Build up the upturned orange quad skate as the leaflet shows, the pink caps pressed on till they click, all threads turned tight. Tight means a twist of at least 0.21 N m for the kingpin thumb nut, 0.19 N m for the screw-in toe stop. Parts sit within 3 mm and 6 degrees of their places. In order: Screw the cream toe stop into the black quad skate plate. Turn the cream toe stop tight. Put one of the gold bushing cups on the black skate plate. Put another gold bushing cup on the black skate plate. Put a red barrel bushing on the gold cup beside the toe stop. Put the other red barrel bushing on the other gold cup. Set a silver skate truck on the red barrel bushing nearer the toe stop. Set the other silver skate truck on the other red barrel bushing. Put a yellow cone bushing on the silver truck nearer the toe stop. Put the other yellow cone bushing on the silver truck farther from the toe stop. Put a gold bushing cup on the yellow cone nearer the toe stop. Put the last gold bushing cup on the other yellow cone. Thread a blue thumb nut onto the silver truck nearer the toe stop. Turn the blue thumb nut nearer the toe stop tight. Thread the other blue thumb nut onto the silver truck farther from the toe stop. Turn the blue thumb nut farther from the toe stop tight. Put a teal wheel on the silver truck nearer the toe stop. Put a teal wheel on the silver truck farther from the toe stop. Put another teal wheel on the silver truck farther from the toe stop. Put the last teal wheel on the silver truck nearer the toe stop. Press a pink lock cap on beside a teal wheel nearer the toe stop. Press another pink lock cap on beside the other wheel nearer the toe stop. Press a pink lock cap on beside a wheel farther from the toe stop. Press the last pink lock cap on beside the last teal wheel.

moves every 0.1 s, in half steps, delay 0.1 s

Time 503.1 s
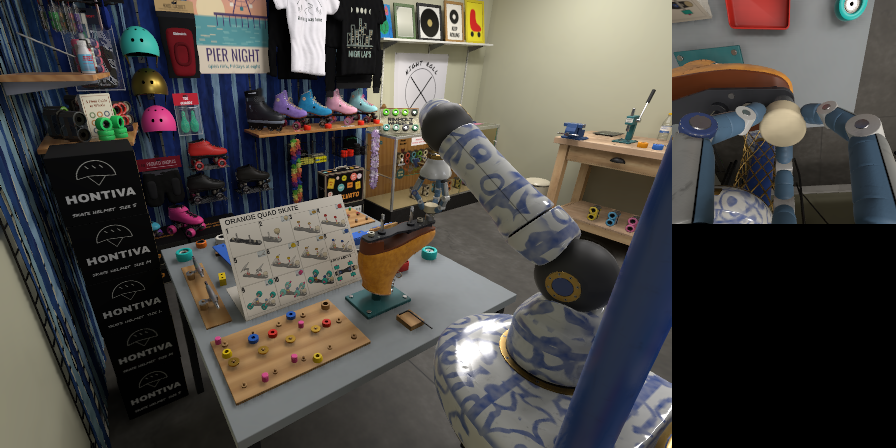C523 R576595506500600500599500484037t500473646i522513646m477513646e555526428

R500500500500612500500i484487492
R500498500500612500500
R500498500500614500500e484524505
R500498500500614500500
R500500502498612500500
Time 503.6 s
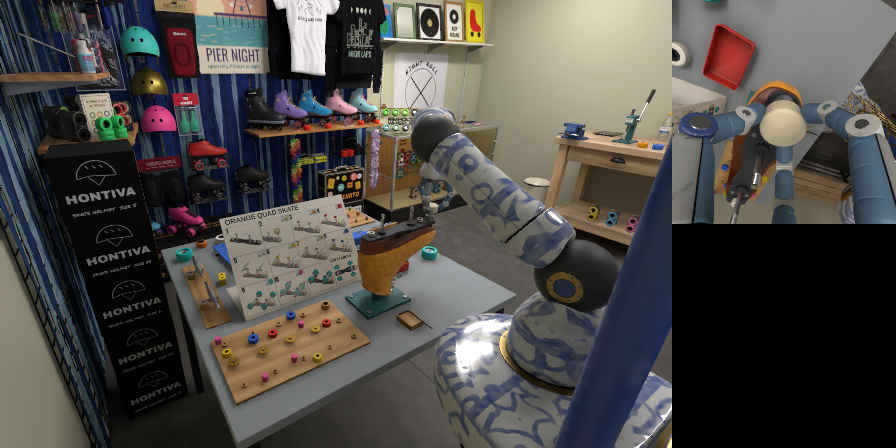C523 R576595506500600500534500406037t500473646i522513646m477513646e551531428

R500500502498604500500
R500498502500566500500
Ri484486491m516485491
R502500502500504500500
hold
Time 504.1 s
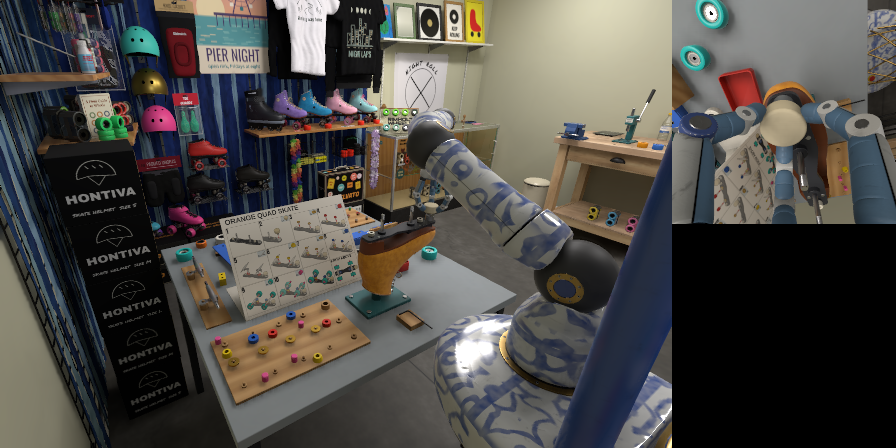C523 R576595506500600500474500403037t500473646i522513646m478514646e549534429

hold
R502498502500496500500t500512496i488489494m513489494
R502498502500494500500t500504498i496496498m504496498e498504502
R502500502500494500500t500499500i501500500m499500500
R502500502500488500500t500499500i501500500m499501500
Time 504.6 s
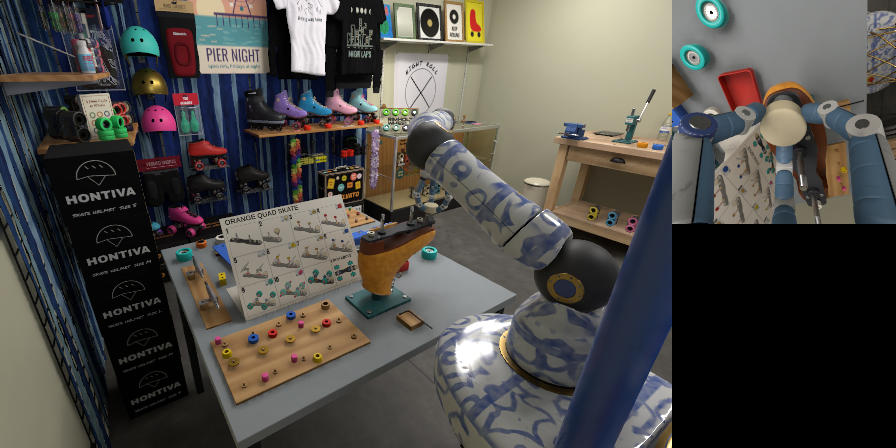C523 R576595506500600500476500403038t500472646i523514646m477514646e549535429

R502500502500452500500t500498500i502500500m499501500
R502500500500410500500t500498500i502500500m499501500
R500498500500390500500t500496500i505502500m497502500e510482496
R500498500502388500500t500496500m496502500
R500500500500388502500
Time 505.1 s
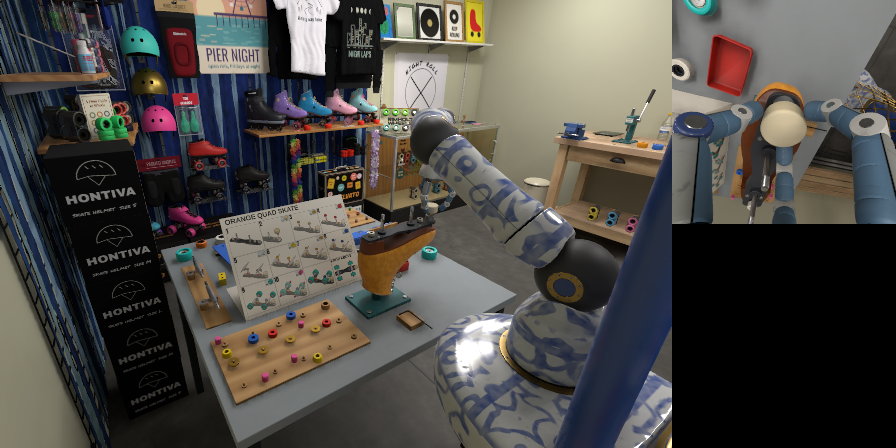C523 R576595506500600500542500409046t500469646i527515646m473516646e550532429

R502500498500388500500
R502498500500388500500e514482496
R498498500500388500500
R500500500500386502500
R502500500500388502500
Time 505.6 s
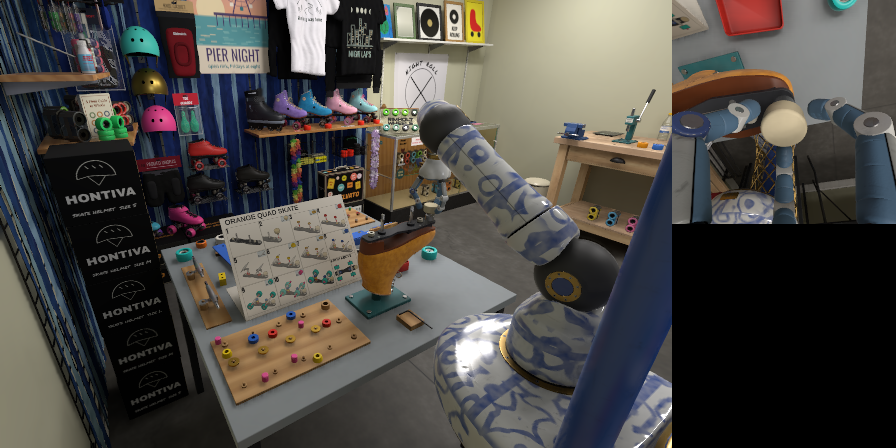C523 R576595506500600500600500492051t500466646i529517646m471517647e555526428

R500498500502388500500e516484497
R500498500502386500500
R500500498500386500500
R500498500500388500500
R500498500500388500500e520488501
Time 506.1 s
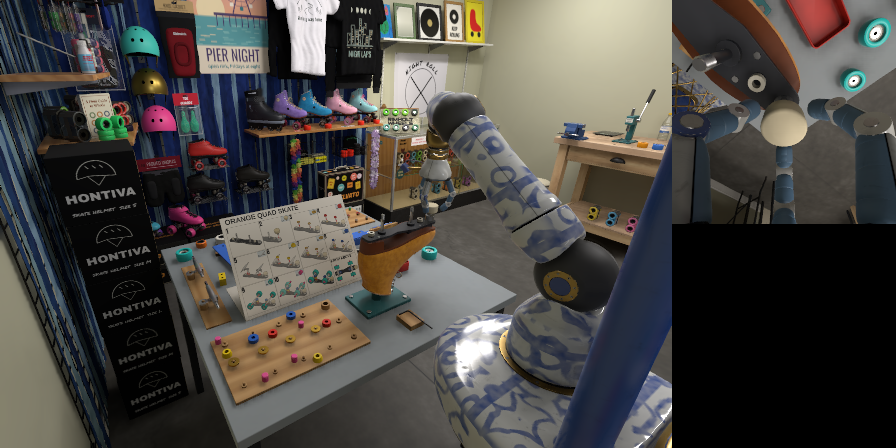C523 R576595506500600500556500583052t500466646i529517646m471517647e560521427

R500500500500386500500
R500500500500388500500
R500498500500388502500
R500498500500388502500e520490501
R502500500500388500500
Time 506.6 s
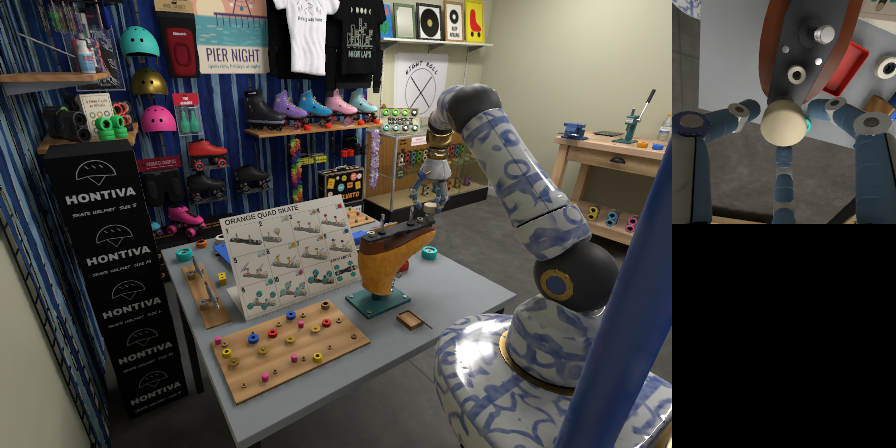C523 R576595506500600500455500589052t500466646i529517646m471517647e567517427

R500500500500388500500
R500498500500388500500
R502498500502388500500
R500500500502386500500
R500500498500388500500e518494501
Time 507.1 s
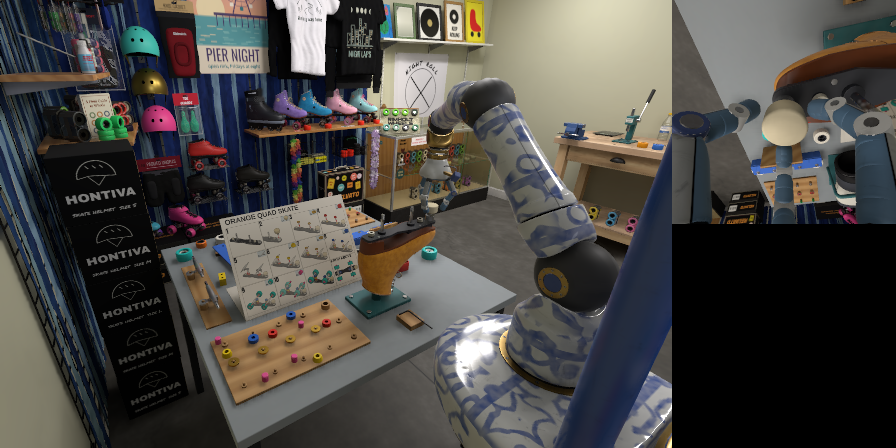C523 R576595506500600500400500504052t500466646i529517646m471517647e573515427

R500500500500388500500
R500500500500388500500
R500498500500388500500
R500498500500388502500
R500500500500394502500
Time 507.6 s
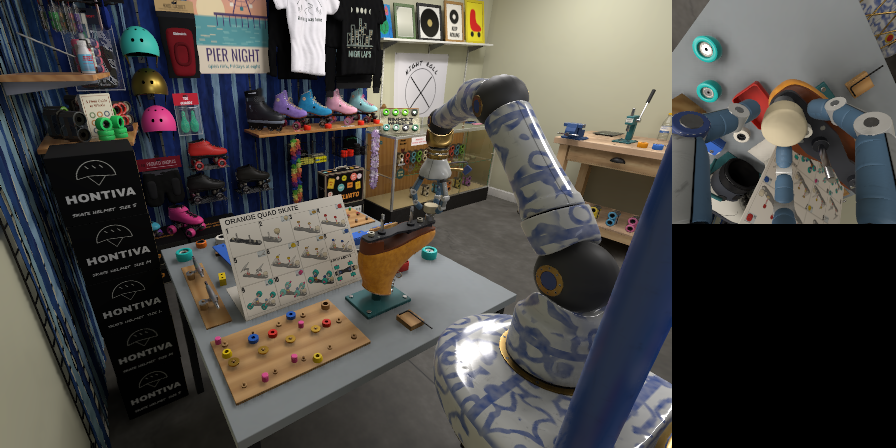C523 R576595506500600500448500415052t500466646i529517646m471517647e579513427

R500500500500434500500e508498500
hold
R500500498500498500500
hold
Rt500502500i498499500m502499500
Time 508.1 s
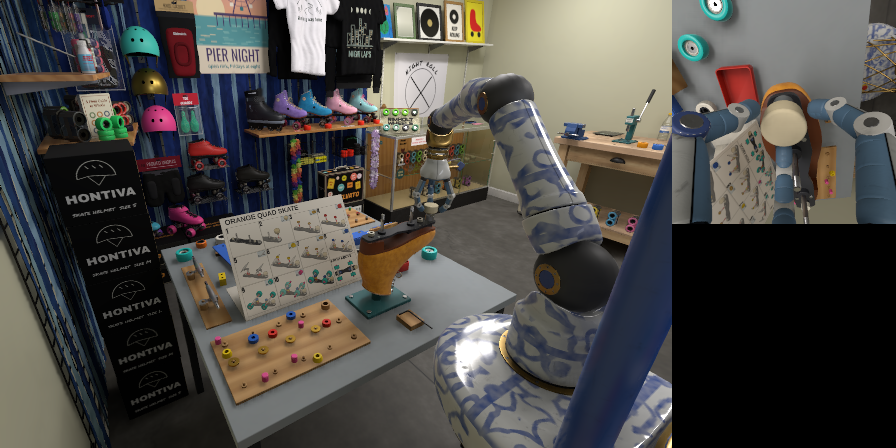C523 R576595506500600500485500401052t500466646i529517646m471517647e581513428

R498500500500504500500t500504500i496498500m504497500
R498500500500506500500
Rt500504500i496498500m504497500
R502498500500508500500t500504500i496498500m504498500
R502500500500548500500t500504500i496498500m504498500
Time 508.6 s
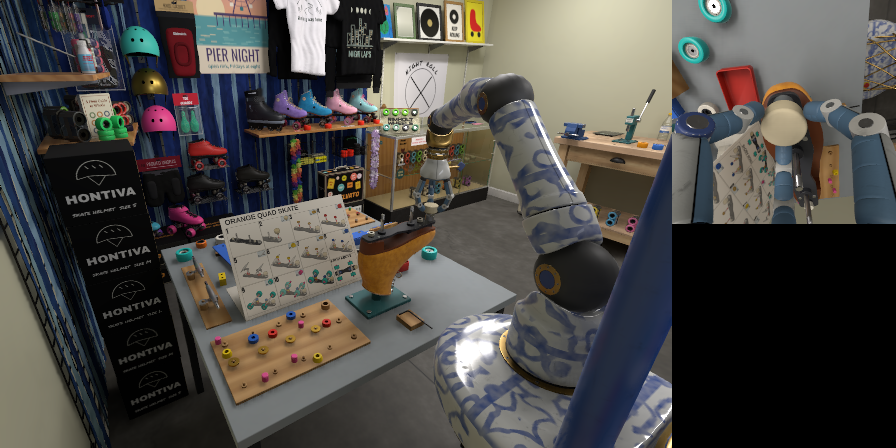C523 R576595506500600500482500402042t500471646i525514646m475514647e581513428

R500500500500590500500t500499500i496498500m501500500
R500500500500608500500t500504499i493496498m508494497
R500500500500612500500t500511496i485492493m515490493e472506497
R500500500500612498500t500517493i479490489m521486489
R500500500498612498500i480490490
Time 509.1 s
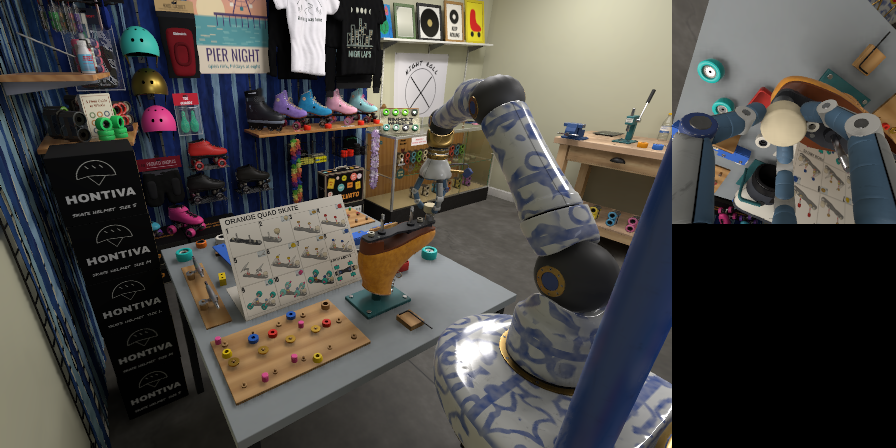C523 R576595506500600500413500450038t500473646i523512646m477515646e577513427

R500500500500612500500t500515494m519486490
R500498502500614500500
R500498500500614500500
R502498500500612500500i480491490e474510499
R502498500498612500500
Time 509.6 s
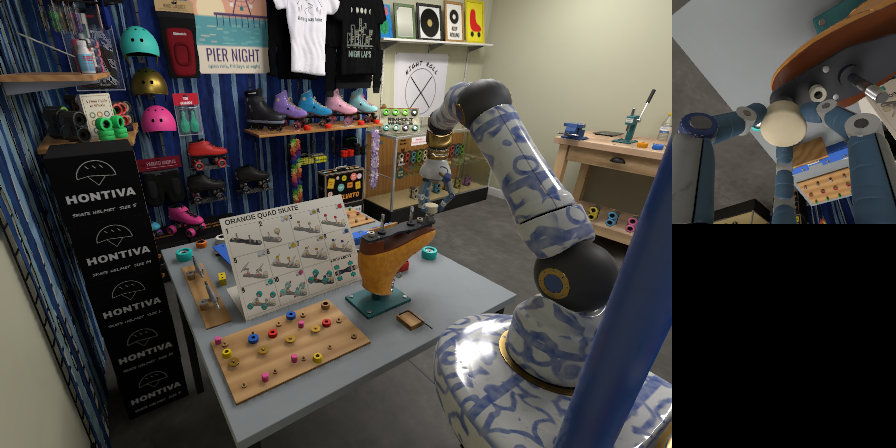C523 R576595506500600500414500551037t500473646i523512646m477514646e571515427

R502498500498614500500
R502500500500614500500
R502500500500614498500
R502498500498612498500e472516501
R502500500500612500500m518485490
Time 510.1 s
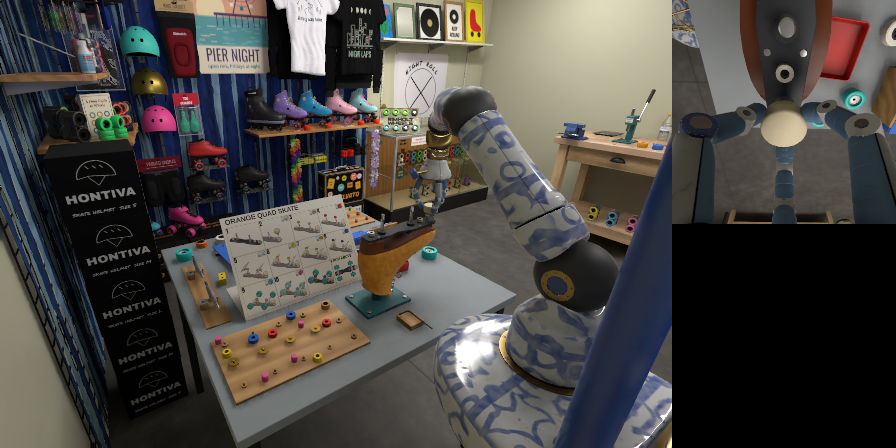C523 R576595506500600500503500600037t500473646i523512646m477514646e565518427

R502500500500614500500
R502498500500612500500
R502500500500612500500e476520501
R502500498500614500500
R500498500500614500500
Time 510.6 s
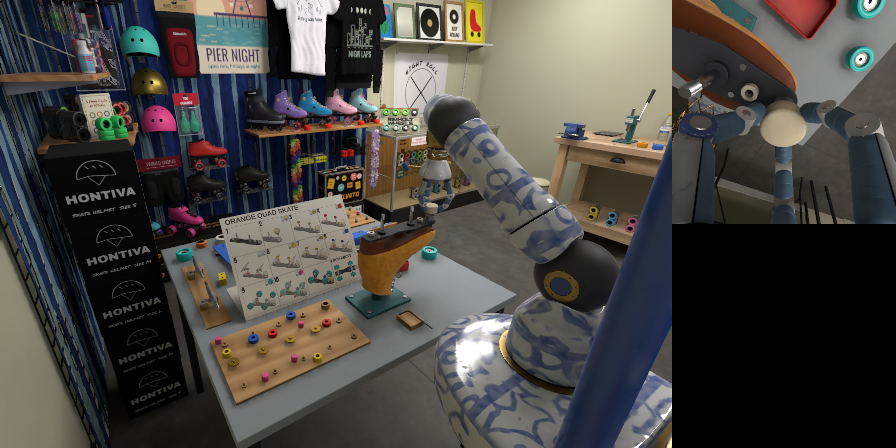C523 R576596506500600500589500546037t500473646i522512646m477513646e558523427

R502500498498612500500
R500500498500612500500e478522503
R500500500500612498500
R500500500500614498500
R500500500500614500500
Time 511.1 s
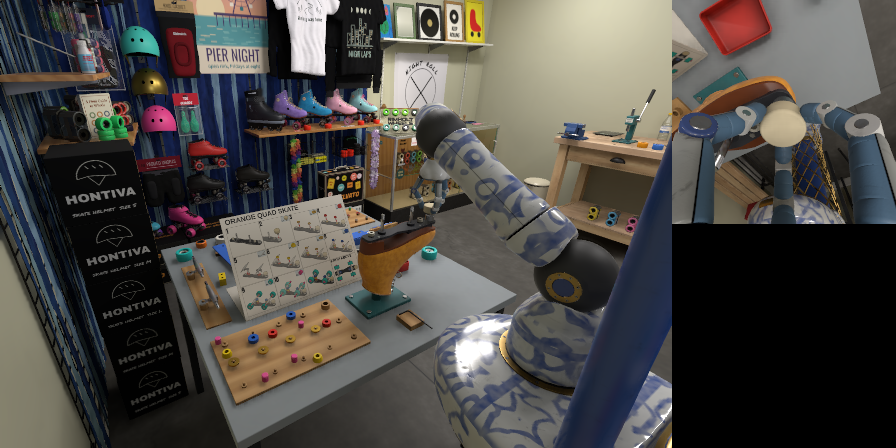C523 R576596506500600500583500445037t500473646i522513646m476513646e553528428

R500500500500614500500e484522505
R500500500498612500500
R500500500498612500500
R500500500500604498500e488520504
R500500500500566498500
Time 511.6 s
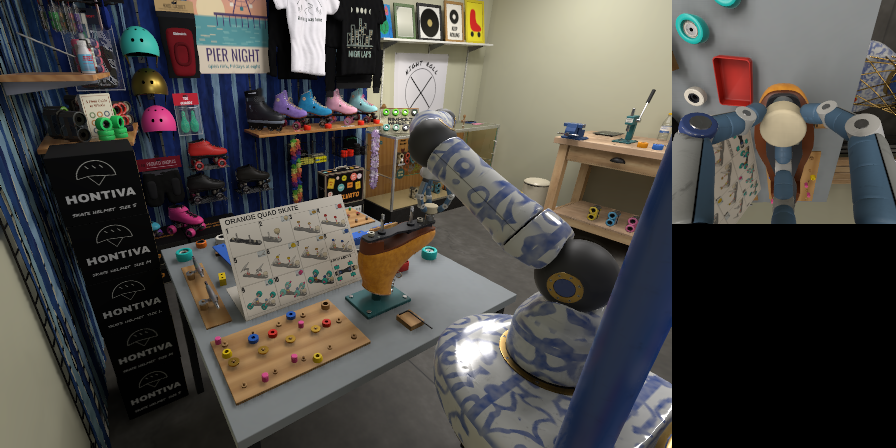C523 R576596506500600500493500400037t500473646i522513646m476513646e550533429

R500500502500524500500
hold
hold
R500498502500496500500t500512496i486493494m515489493
R500498502500494500500t500504498i495498498m505496498
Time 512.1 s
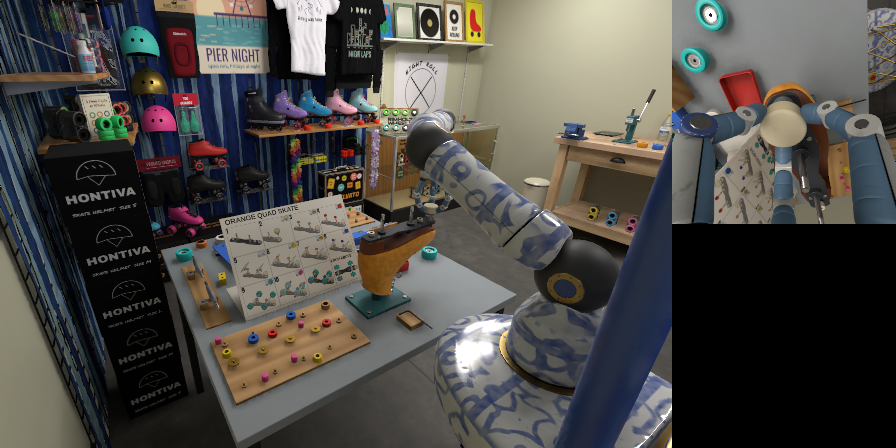C523 R576596506500600500473500404037t500473646i522513646m476513646e548535429

Rt500499500i501500500m499500500
R500500500500490500500t500498500i501500500m499500500
R500500500500450500500t500498500i501500500m499500500
R500500500500410500500t500498500i502500500m499501500e508488498
R500498500500392500500t500496500i505502500m496503500
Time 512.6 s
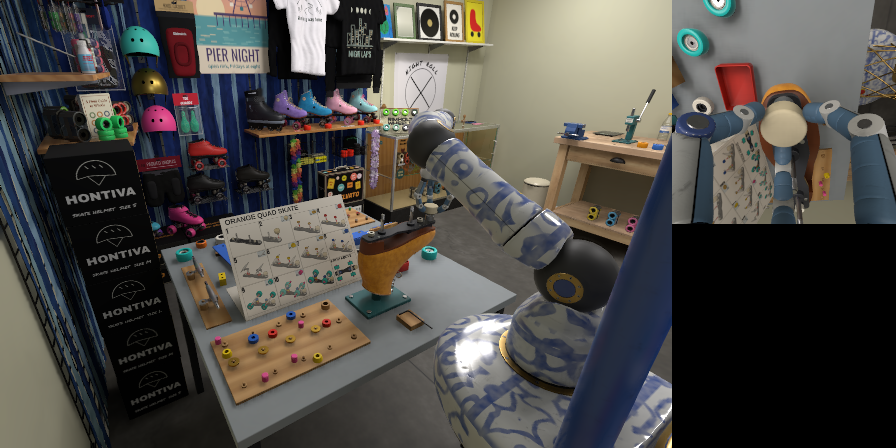C523 R576596506500600500500500400042t500471646i524515646m474514647e549534429

R500498500500386500500i505502500m497503500
R502500500500386500500t500497500
R502500500502388500500e512482498
R500498500500388502500
R500498500500388500500
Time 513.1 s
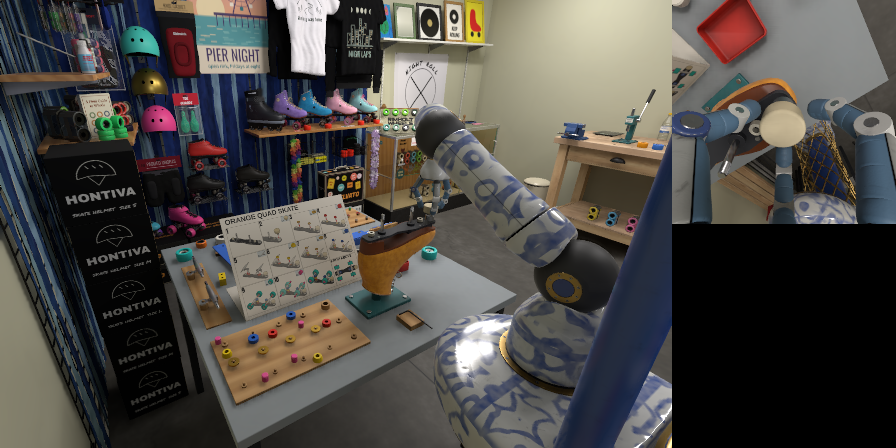C523 R576596506500600500587500451051t500467646i529517646m471517647e553529428

R500498500500386500500t500499501
R500500498500386500500e514482498
R500500500500388502500
R500500500500388502500
R500498500500388500500
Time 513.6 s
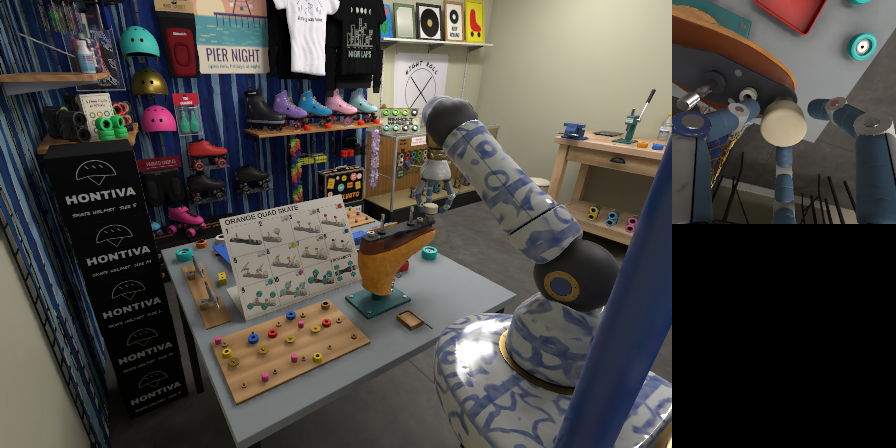C523 R576596506500600500585500552052t500466647i529517646m471517647e557524428

R500498500502388500500e518486497
R500500500500388502500
R500500500500388502500
R502498500500388500500
R500498498500388500500
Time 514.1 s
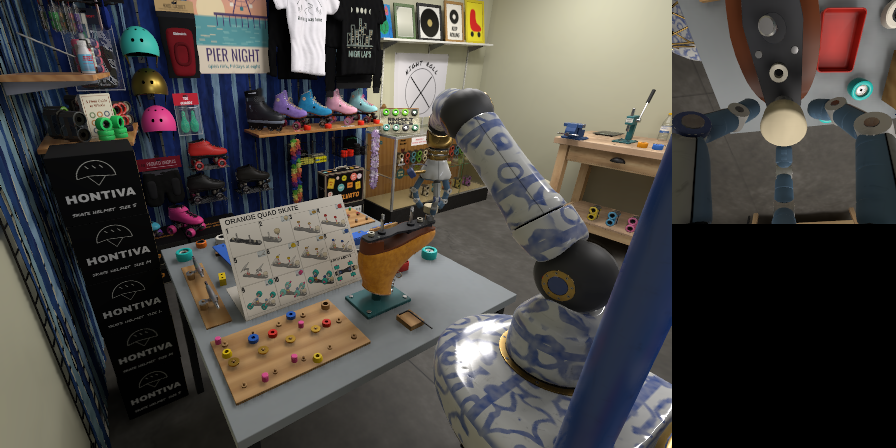C523 R576596506500600500496500600052t500466647i529517646m471517647e564519427

R500500500500388500500e518488499
R500500500500388500500
R500500500500386500500
R500498500500388502500
R500498500500388502500e520492499
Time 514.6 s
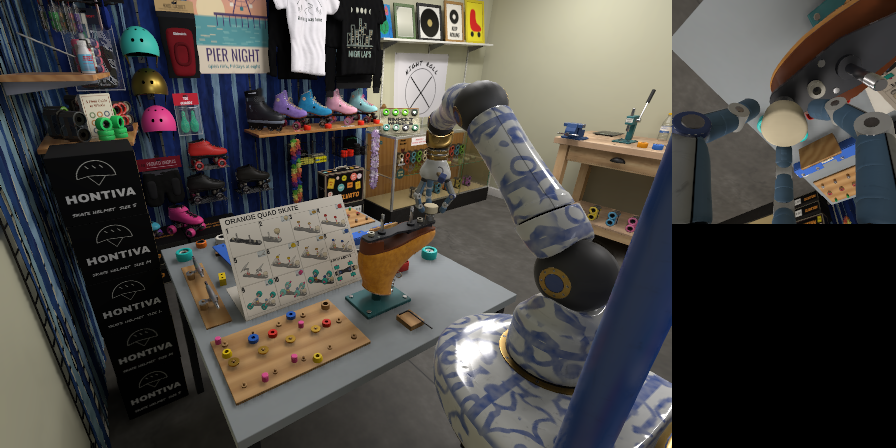C523 R576596506500600500411500545052t500466647i529517646m471517647e570516427

R500500500502388500500
R500500500502388500500
R502498500500388500500
R502498500500388500500
R500500500500388500500
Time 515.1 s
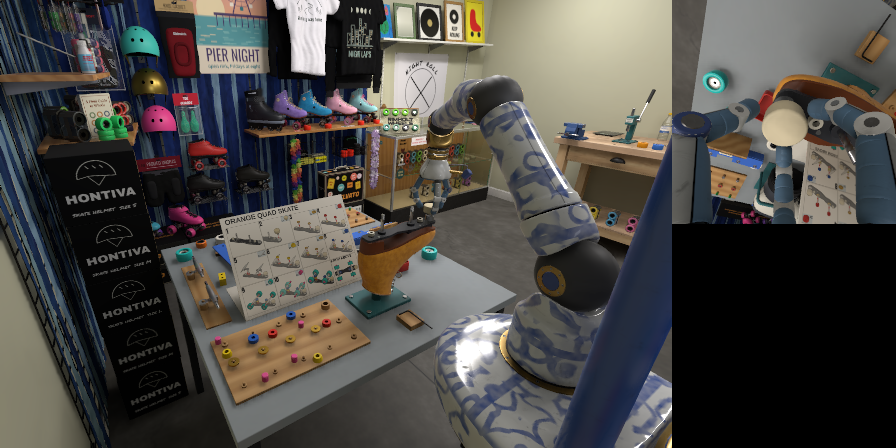C523 R576596506500600500417500444052t500466647i529517646m471517647e576514427

R500500498500388500500e516498501
R500500500500396502500
R500500500500434502500
hold
hold
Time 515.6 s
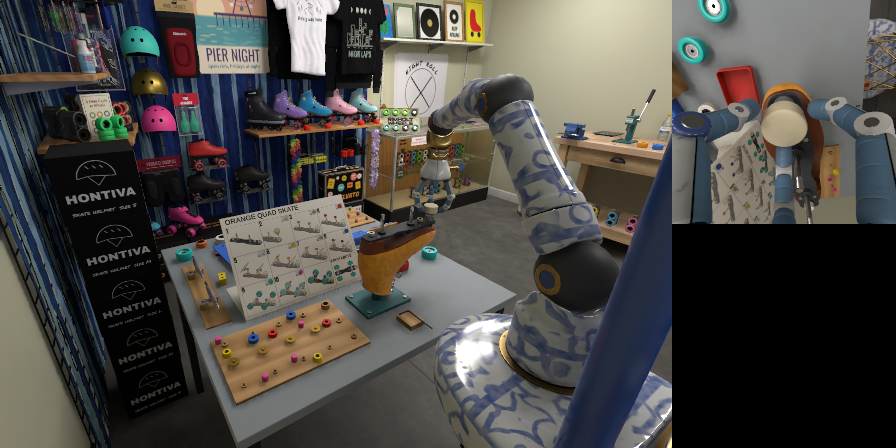C523 R576596506500600500484500401052t500466647i529517646m471517647e581513428

R500498500500500500500
hold
R500500500
Rt500504500i498499500m503498500
R500500498500504500500t500506500i496498500m504497500
R500500498500506500500t500506500m504497500
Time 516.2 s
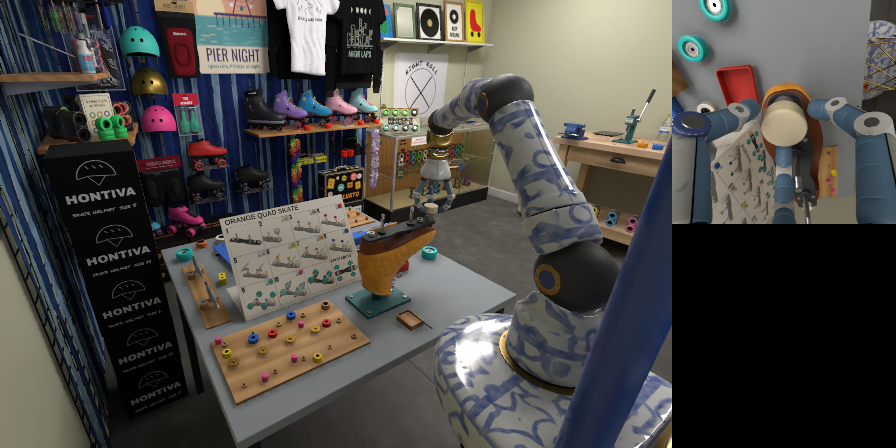C523 R576596506500600500484500401051t500467647i529517646m471517647e581513428

Rt500506500i496498500m505498500
R500500500500508500500t500506500i496498500m505498500
R500500500500548498500t500501500m501500500
R500500500500590498500t500503499i500499500m501499499
R500500500500608500500t500509497i493496497m509493496
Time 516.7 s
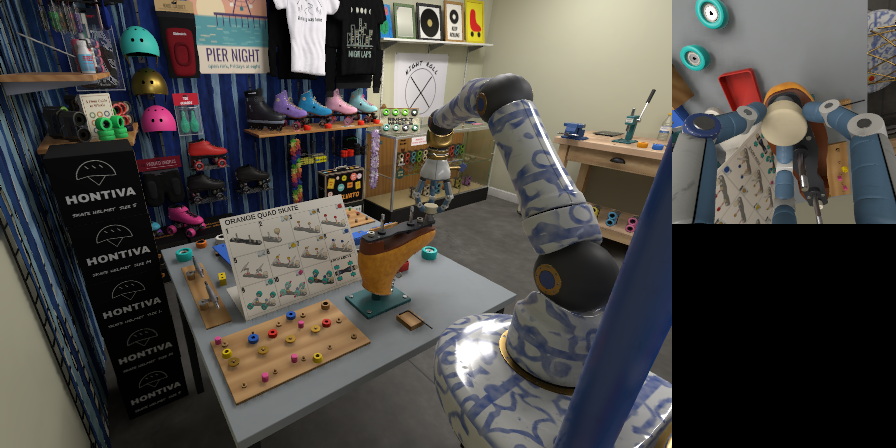C523 R576596506500600500467500406040t500473648i524514647m476515647e580513428

R500500500500612500500t500515494i485492493m517489492
R502500500500614500500t500519492i479489490m521486489e472506497
R500500500500612500500
R500498498498612500500m520486490
R500498500498612500500
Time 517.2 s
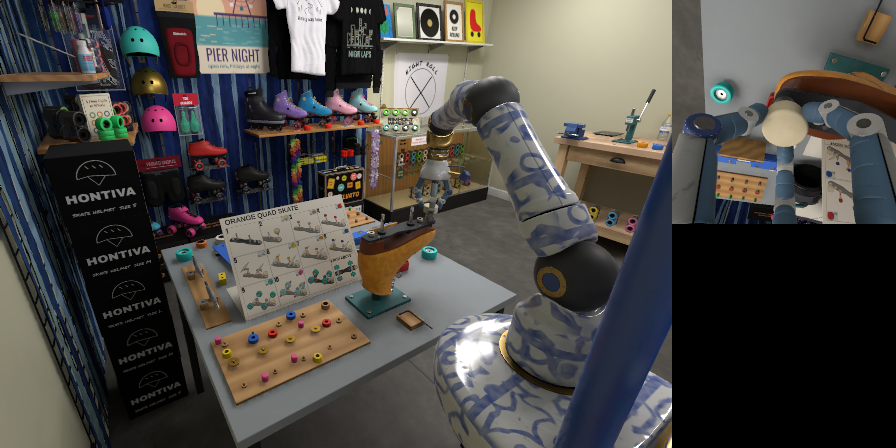C523 R576596506500600500402500481037t500475647i524513646m478515646e574514427

R500498500500612498500
R500498500500612498500e472510499
R500498500500614500500
R500498500500612500500
R500498500500612500500
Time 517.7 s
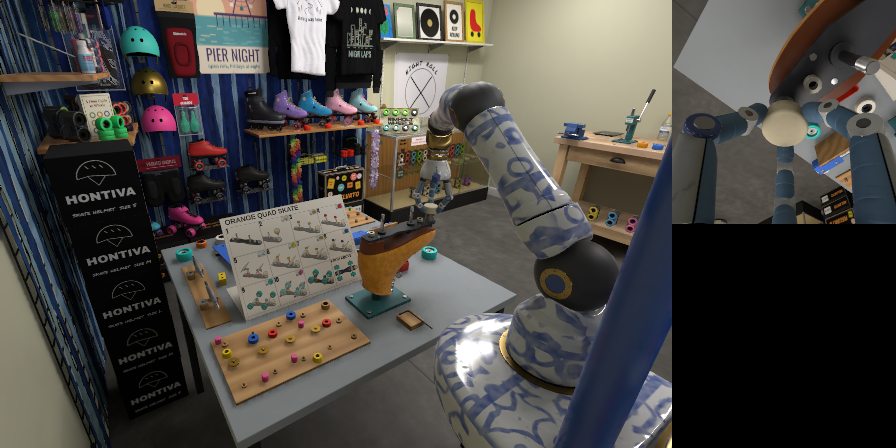C523 R576596506500600500436500577037t500475647i524513646m478514646e568517427

R500498502500612500500e474516501
R500500502500614500500i479490490m519486490
R500500502500612500500
R500498502500612500500
R502500502500612500500
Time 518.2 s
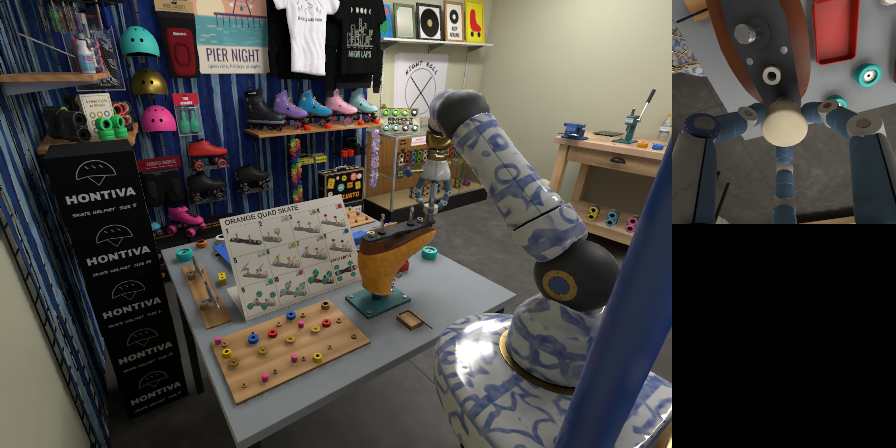C523 R576596506500600500535500594037t500474647i523513646m477514646e561520427

R502500502500614500500e476522503
R502500500500614500500
R502500500500612500500
R502500500498614500500
R502500502498614498500e480524505
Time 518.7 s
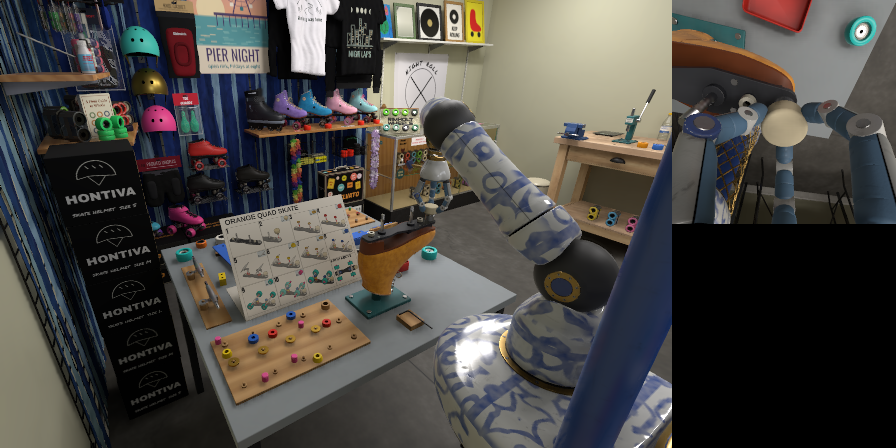C523 R576596506500600500599500515037t500474647i523513646m477514646e556525427

R502500500500612498500
R502500500500612500500
R502500500500614500500e484524505
R502500500500614498500
R502500500500612500500
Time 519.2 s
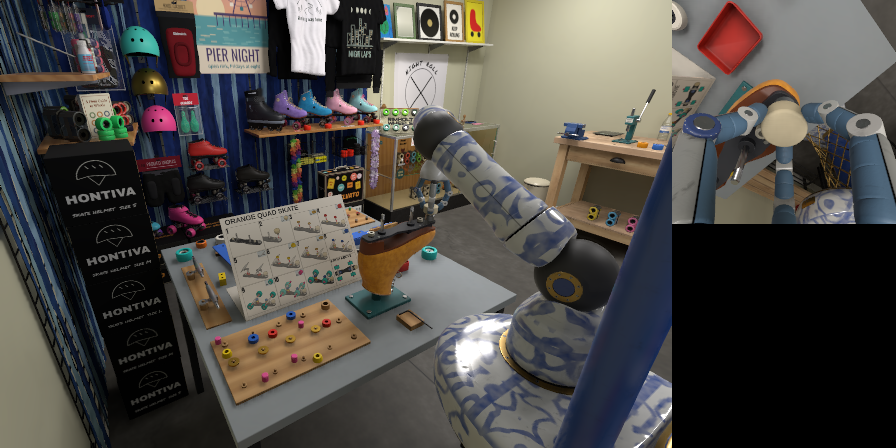C523 R576596506500600500561500421037t500474647i523513646m477514646e551531428

R502500500500612500500
R502500500498604500500e488524506
R502500500498566500500
hold
R502500500500504500500t500515494i483492493m517488492
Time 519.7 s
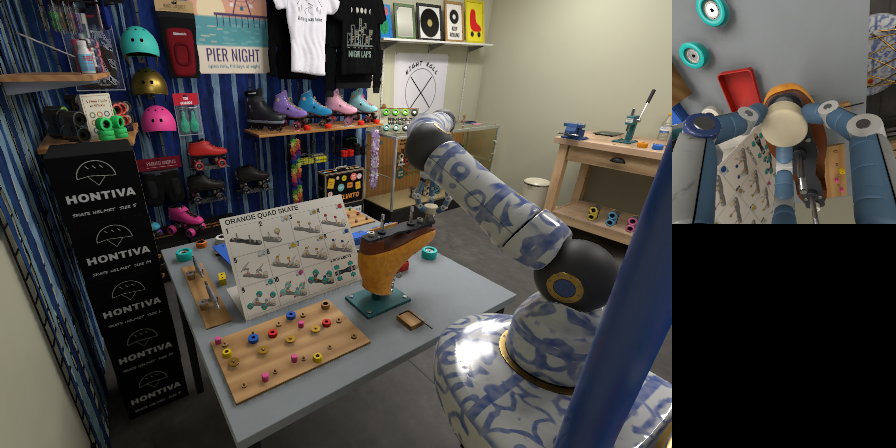C523 R576596506500600500475500403037t500475647i523514646m477514646e548536430

Rt500514495i485493494m515489493
Rt500515494i484491493m517488492
Rt500512496i487493495m514490494
R500500500500496500500t500504499i495497499m505497499
R500500500500494500500t500499500i501500500m500501500
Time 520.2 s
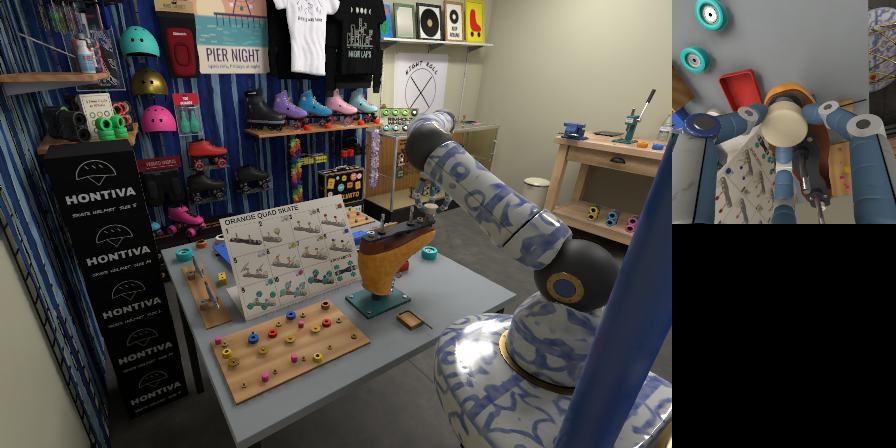C523 R576596506500600500473500404037t500474647i522514646m476514646e548536430

Rt500499500i501500500m499501500
R500500500500492498500t500498500i502501500m499501500
R500500500500454500500t500498500i502501500m499501500
R500500500500414500500t500493500i505502500m496503500
R500498498500396500500i505502500m496502499
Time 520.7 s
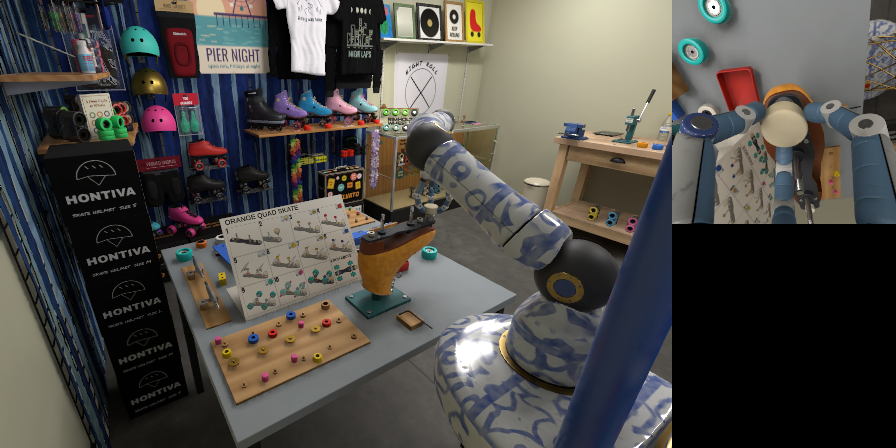C523 R576596506500600500490500401043t500472647i525516646m474515647e549535429

R500498500502392500500i503501500e510482496
R500500500500392500500t500499499m499500500
R502500500500392500500i501500500
R500498500500390502500e514480498
R500498500500392502500
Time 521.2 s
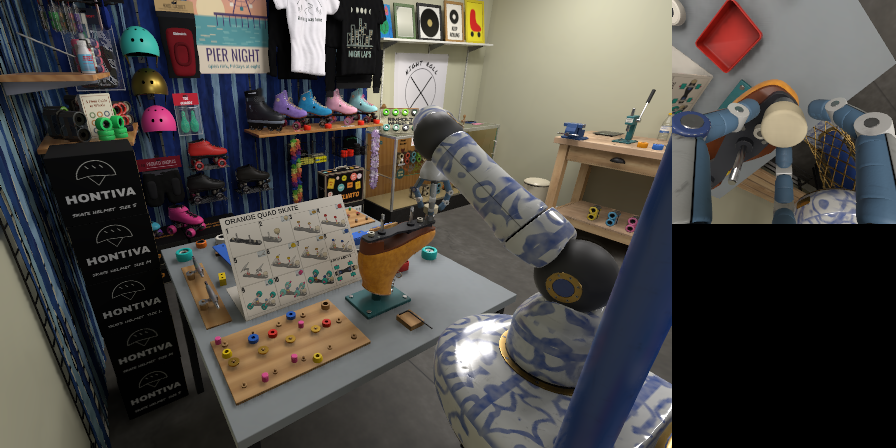C523 R576596506500600500579500438052t500466646i529517646m470517647e552529428

R500500500500392500500
R500500500502392500500
R500498498500392502500e516484495
R500498498500392500500
R500498500500392500500
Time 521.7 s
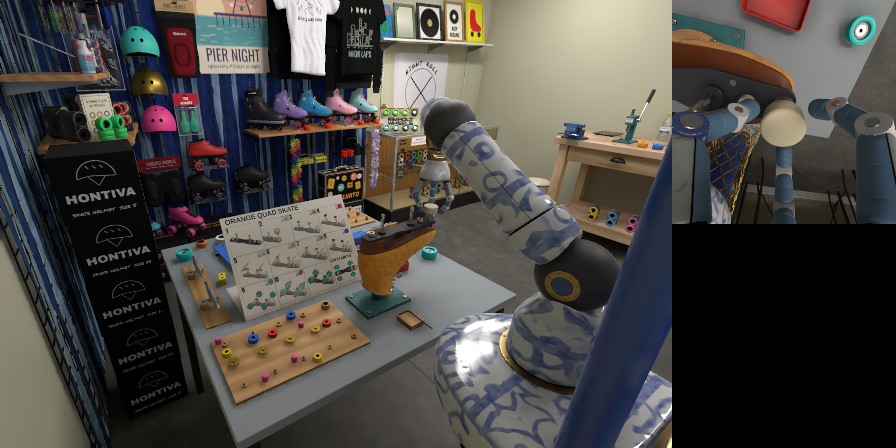C523 R576596506500600500594500535052t500466646i530517646m470517647e557524428

R500500500500392500500
R500500500500392502500
R500500500500392502500e520488499
R502498500502392500500
R500498500500398500500
